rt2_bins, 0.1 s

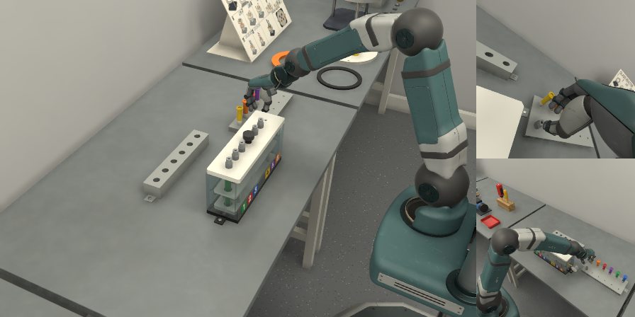R 609 -163 96, 6 -2 -100, 95 -31 6, 25, tips 15 27 124, 24 67 125, 6 67 125. Base. Camera 24 1015 938, 38 -69 -62, -87 -49 2

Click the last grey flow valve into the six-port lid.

0 129 127 117 127 128 127 188 128 128 128 128 128 128 128 128 128 128 128 128
